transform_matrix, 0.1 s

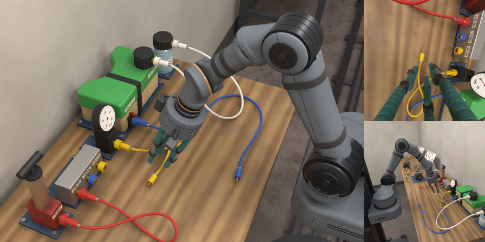R 504 134 70, 33 9 -94, 60 75 28, 36. Base. Camera 162 832 989, 26 -65 -71, -92 -38 1
matrix: -0.729 0.601 0.328 0.504 0.657 0.748 0.091 0.134 -0.191 0.282 -0.940 0.070; gripper: 0.036
base: 0.000 0.000 0.000

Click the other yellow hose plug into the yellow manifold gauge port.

matrix: -0.751 0.625 0.211 0.512 0.649 0.759 0.062 0.144 -0.121 0.184 -0.975 0.058
